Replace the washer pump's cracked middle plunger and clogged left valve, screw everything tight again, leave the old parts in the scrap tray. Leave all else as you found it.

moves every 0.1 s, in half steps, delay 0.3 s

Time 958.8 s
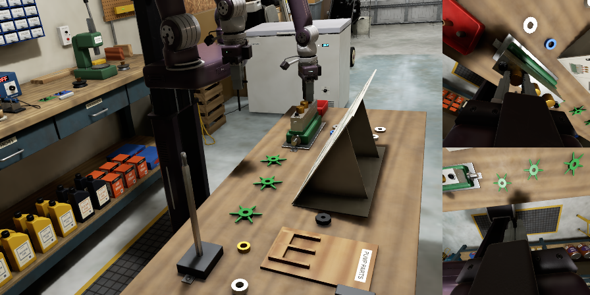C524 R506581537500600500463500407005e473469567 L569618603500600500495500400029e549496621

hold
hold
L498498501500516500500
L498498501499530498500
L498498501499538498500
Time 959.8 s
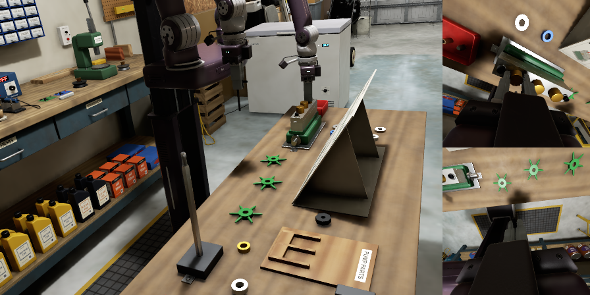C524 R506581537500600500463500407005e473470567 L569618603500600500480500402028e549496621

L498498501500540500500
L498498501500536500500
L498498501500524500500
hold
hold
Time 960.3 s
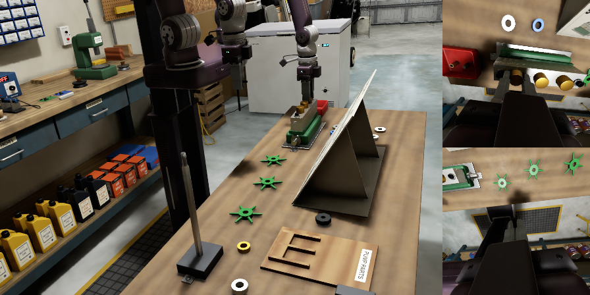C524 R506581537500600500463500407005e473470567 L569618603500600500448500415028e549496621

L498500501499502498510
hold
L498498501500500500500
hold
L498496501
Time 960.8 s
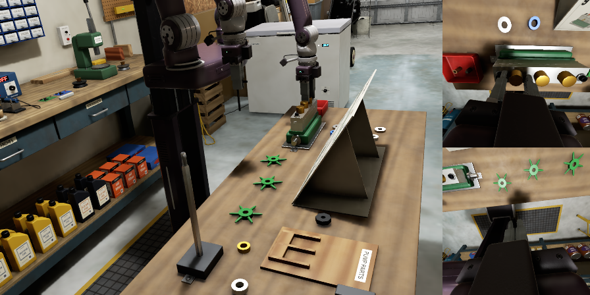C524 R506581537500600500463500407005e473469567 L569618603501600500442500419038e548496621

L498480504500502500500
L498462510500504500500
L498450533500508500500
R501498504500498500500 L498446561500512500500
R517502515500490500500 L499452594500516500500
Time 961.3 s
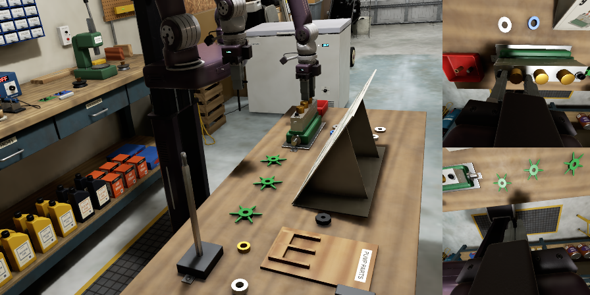C524 R506581537500600500463500407005e473470567 L569615603500600500441500419038e548495622

R538508528500478500500 L500462617500520500500
R561514543500464500500 L500468627501522502500
R577516553500454497500 L501468628503522500500
R588520560500448497500 L500468627503522500500
R593520563502446499500 L499468625503520500500
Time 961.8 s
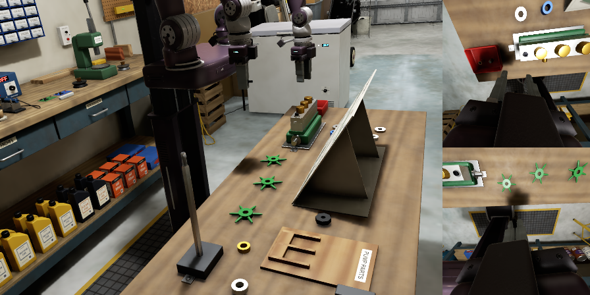C524 R511582541499600500473500404005e476470566 L569603624501600498430499428038e544483637

R596522564503444497500 L499470622503520500500
R595522562503444497500 L498472615504520499500
R589520559503446497500 L499476594504516499500
R580518554502452496500 L497482569504510502500
R563514542502464496500 L497488544504506502500
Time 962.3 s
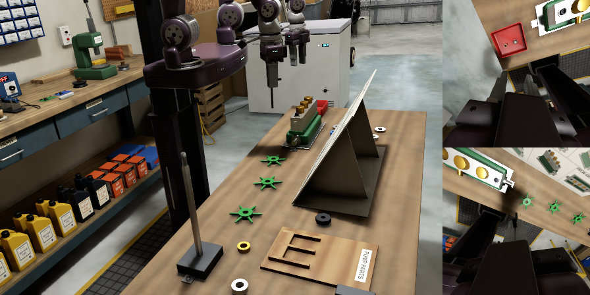C524 R535588557499600499521500402005e492475567 L570595657500600498418499443038e539475658

R545510530502474499500 L499492524503504500500
R528504518502482499500 L499496511
R514502511500490497500
R504500505500496497500
hold
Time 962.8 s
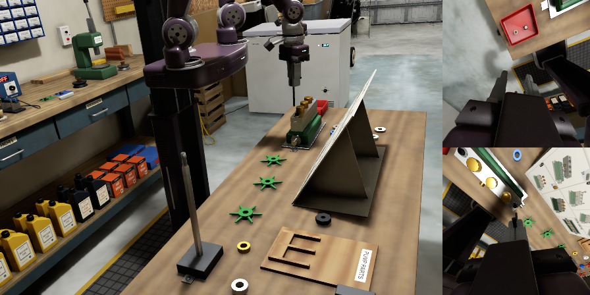C524 R553592569499600500553500415005e507482572 L570591670500600499414499450038e536473665

hold
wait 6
R497498497 L496498498
hold
L497498497
hold
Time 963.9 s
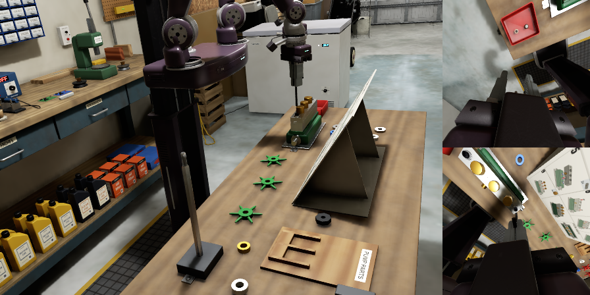C524 R554593570500600500556500417005e508483573 L570591671500600499414500450038e536473665

hold
R497514503
R497528503
R497528503 L497498500
R497520500
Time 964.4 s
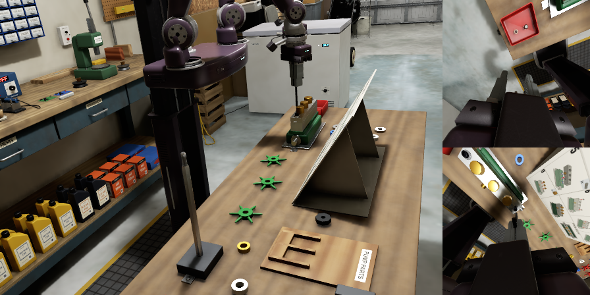C524 R554593569500600500556500417005e508483573 L570591670500600500414500450038e536473665

R497514500
R497510500
hold
L497498500
hold
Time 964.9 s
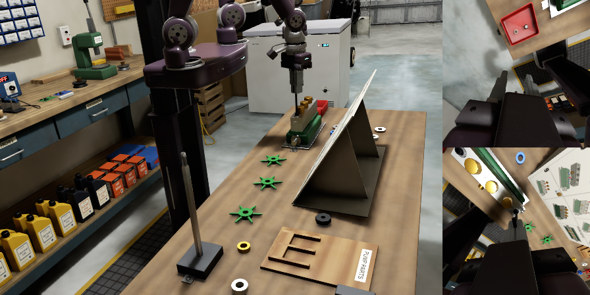C524 R554599570500600500556500417005e511487573 L570591670500600499414500450038e536473665

hold
hold
R497498500500514500500
R499494498500528500500
R500492500500534500500
R499496498500532500500
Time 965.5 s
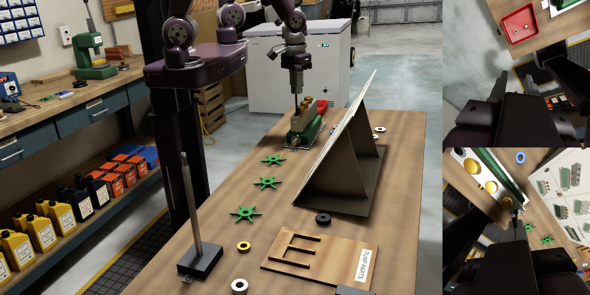C524 R554599570500600500555500416005e512487573 L570591670500600499414500450038e536473665

R497500500500520500500
R497502500
R497504500
R497506500502502499500
R497504500500516500500
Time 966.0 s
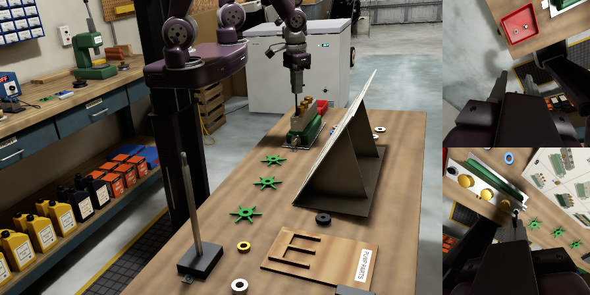C524 R554599570500600500533500406005e512487573 L570591670500600499414500450038e535473665

R499500498500532500500
R497498497500538500500
R497498497500540500500
R496498498500542500500
R497498500500542500500
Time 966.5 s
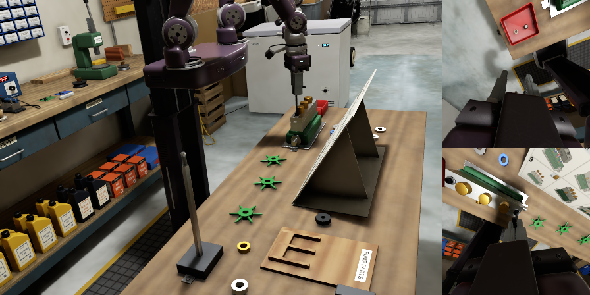C524 R555600570500600500518500402005e512487572 L570591670500600499414500450038e535473665

R497498500500490500500
hold
hold
hold
hold
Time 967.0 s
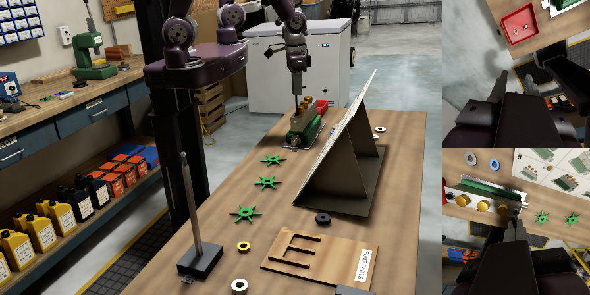C524 R555600569500600500504500400006e512487573 L570591670500600499414500450038e535473665

R498480501500492500500
R501464507500482500500
R513462531500460500500
R525472559500438500500
R537484583501422502500
R543494597503414500500
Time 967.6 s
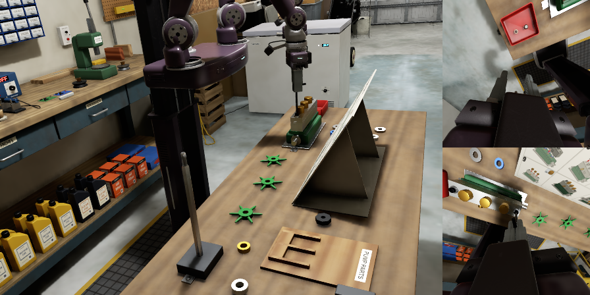C524 R555596570500600500511500401005e510485573 L570591670500600500414500450038e535473665

R545498603503410500500
R544498601502412499500
R539498592503420497500
R533498579504430499500
R523500556503448500500
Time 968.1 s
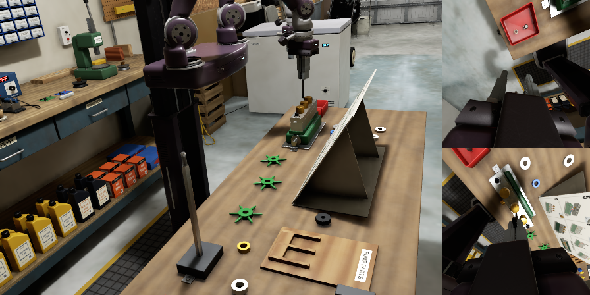C524 R565593592499600499573500432005e515488584 L570591670500600500414500450038e535473665

R515500537502466499500
R509498521502480499500
R503498510502490499500
hold
R498498501
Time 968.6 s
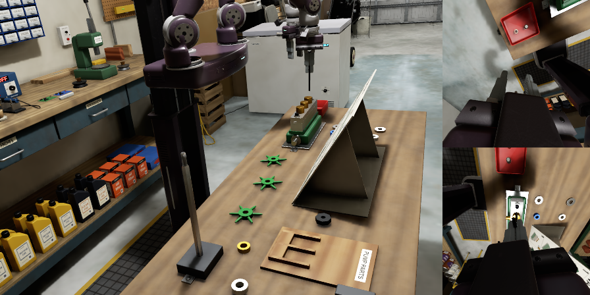C524 R573593611499600500598501482005e520494594 L570591670500600500414500450038e535473665

hold
hold
hold
hold
hold
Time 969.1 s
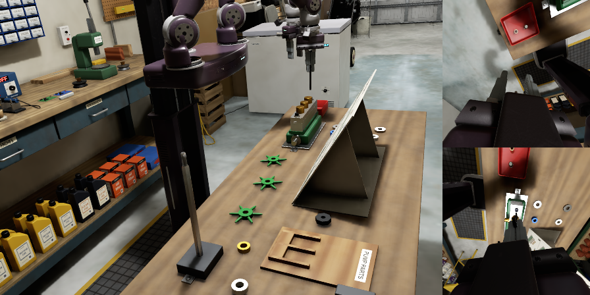C524 R574592612500600500599500486005e521495594 L570591670500600499414500450038e535473665

R497514497
R497528497499500498500
R497530497
R497522500
R497514500
R497508500
hold
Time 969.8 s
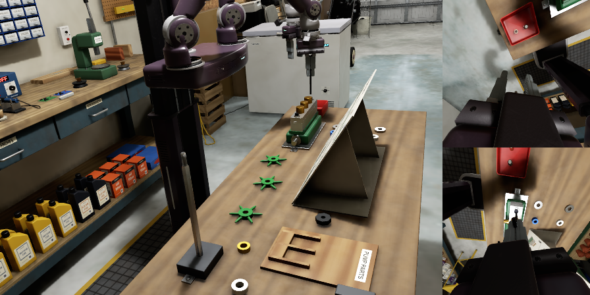C524 R574597612500600500599500486005e522497595 L570591670500600499414500450038e535473665

hold
hold
hold
hold
R497498497500514500500
R499494498500528500500
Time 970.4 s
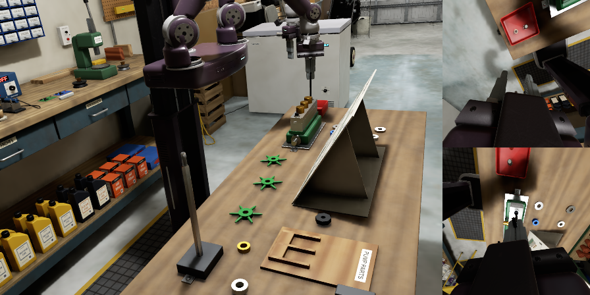C524 R574599612500600500599500486005e523498595 L570591670500600499414500450038e535473665

R499494498500534500500
R497496500500532500500
R497498500500520500500
R497502500
R497504500
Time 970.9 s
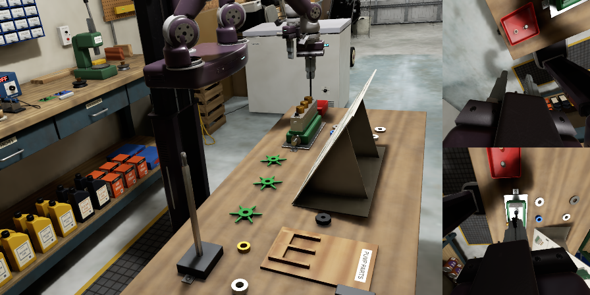C524 R574599612500600500594500467005e523498595 L570591670500600499414500450038e535473665

R497504497502504499500
R496504498502516499500
R499502498500530500500
R499500498498538501500
R499498498500540500500
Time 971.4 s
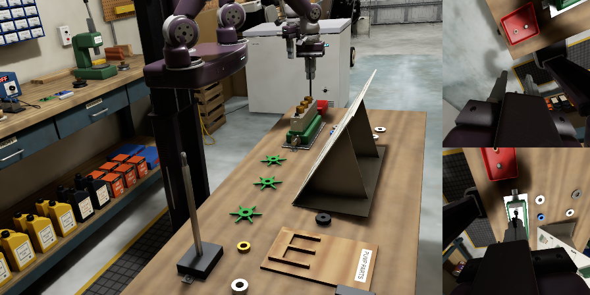C524 R574600612500600501591500459005e523499595 L570591670500600499414500450038e535473665

R499498498499540498500
R499498498500540500500
R499498498500540500500
R499498498500540500500
R499498498500532500500
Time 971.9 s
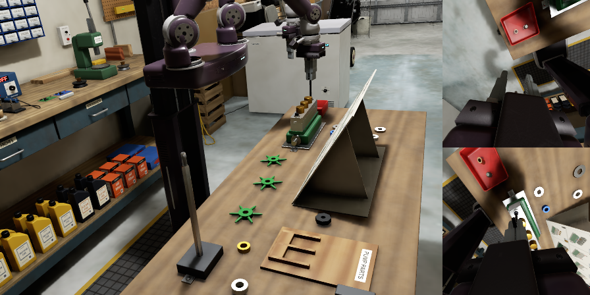C524 R575600612500600500572499431005e523499595 L570591670500600499414500450038e535473665

R497498500500496500500
hold
hold
hold
hold
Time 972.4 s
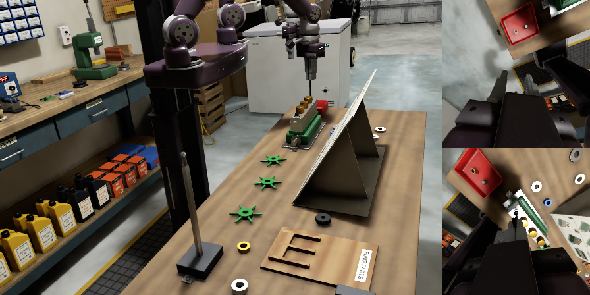C524 R575600612500600499560499420006e523499595 L570591670500600499414500450038e535473665

R497480500505508496500 L497498471493510501488
R496460495512518493500 L499498442484522503500
R494446479524532488500 L499498410475534505500
R486452457534546485500 L499498388468542505500
R481468436541556484500 L497496370463546502500
R476486424547558488500 L499494366458548499500
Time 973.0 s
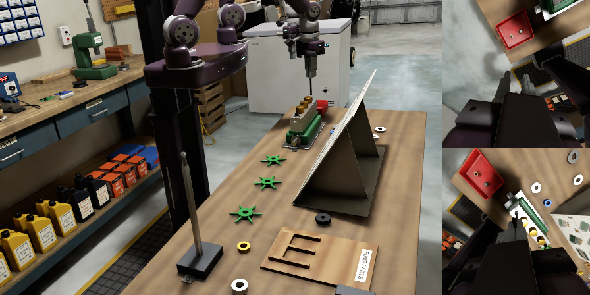C524 R575596611503600503555501417005e521495593 L570591665498600495410496456026e536473664

R475494419551558492500 L501494365455548495500
R477494421553556495500 L499494366454546494500
R478494422554552497500 L499494366453544490500
R480492428551544499500 L500492371453542487500
R484492446541534503500 L501492378455538485500
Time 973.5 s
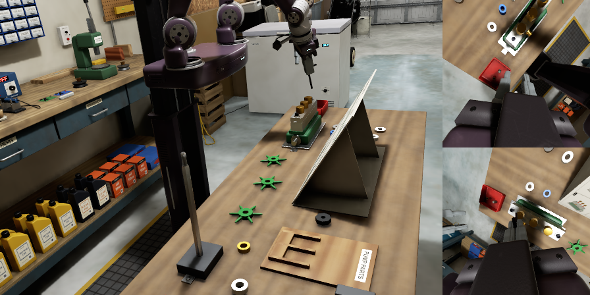C524 R570590595524591534512532406005e509486575 L570591632489593466401488499026e541478656

R488494463528522503500 L500492389459532485500
R492496481517512502500 L500492418466524487500
R495498491508506501500 L500494443476516489500
L499494467485508494500
L498496481490504498500
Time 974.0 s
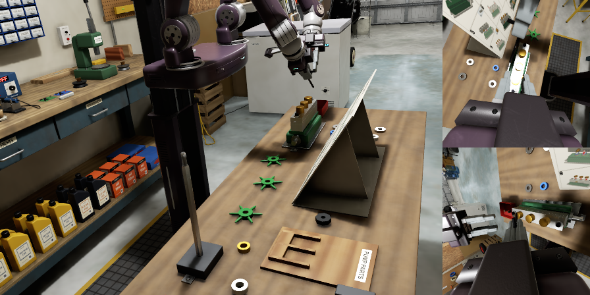C524 R565588578540572556481567428005e503491560 L571590599480577440407505537026e547487647

hold
hold
L499498498499500498500
L497498500
hold
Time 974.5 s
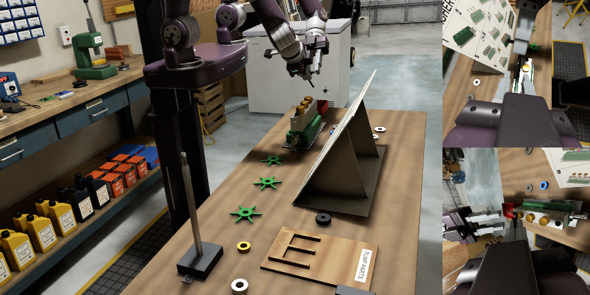C524 R565588577542570558479569431005e503491559 L571590590478570432411514544026e549491644

L498498501
hold
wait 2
L494514489
L489528478
L488532473
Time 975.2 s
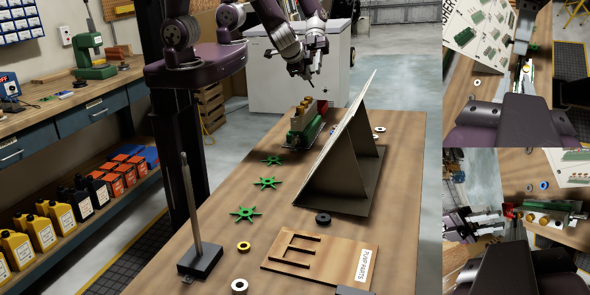C524 R565588577542570558479569431005e503492559 L571590590478570432411515544026e549491644

L490528475
L492518484
L492510491500500500500
hold
hold
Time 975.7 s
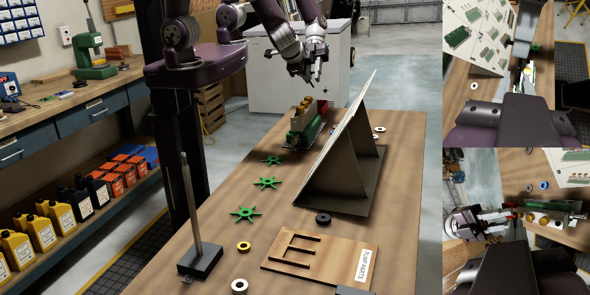C524 R565588577542570558479569431005e503491559 L569596585478570432411515544026e550496640

L498498501500500500474
hold
hold
hold
hold
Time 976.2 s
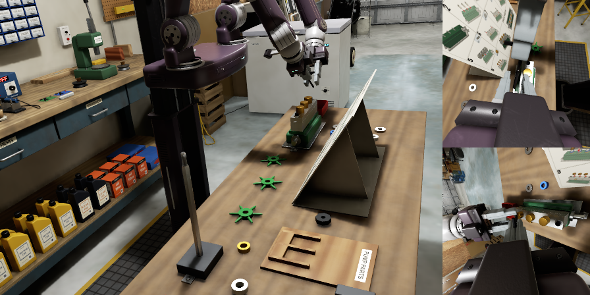C524 R565588577542570558479569431005e503491559 L568597583477570432412515544017e551497638

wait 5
R497498500500500500521
hold
hold
L498498501
R493490495
R483476483
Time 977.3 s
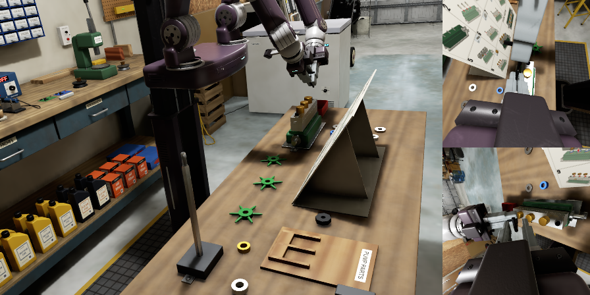C524 R565588577541570558479569431026e503491559 L568597583477570432412514544005e551497638

R469470471497500503500
R454476463491500508500
R435486455480498514534
R410494444471498521500
R394498437465498526500 L506502501507500496500
R387498432462500526500 L517508499521498494500
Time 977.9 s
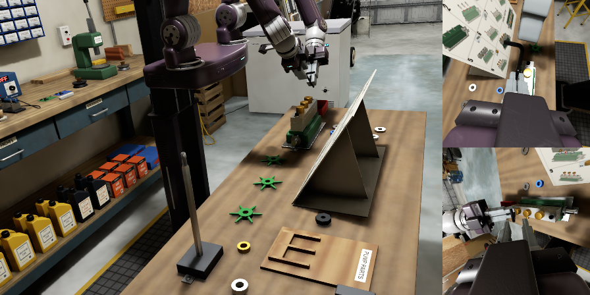C524 R559583571540573556477567429026e498487558 L569597584477570432412514544005e551497639

R386496430462498529500 L529516497536498491500
R385496429460498530500 L540518496547498488500
R392496431462498529500 L549518494550496485500
R400496437465498526500 L550518495553496483500
R416494447471500524500 L550518495552496481500
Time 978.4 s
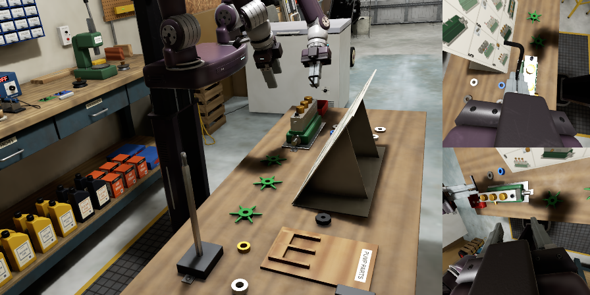C524 R532582554523592531467537413060e483475561 L572600583480580443412511546005e551495635

R436496462478500518500 L547514495547496482500
R458496475485500513500 L539510497541496484500
R477498488491500508500 L528506500530498489500
R488498495 L517504502519498492500
R493498501497500503500 L508502501509498495500
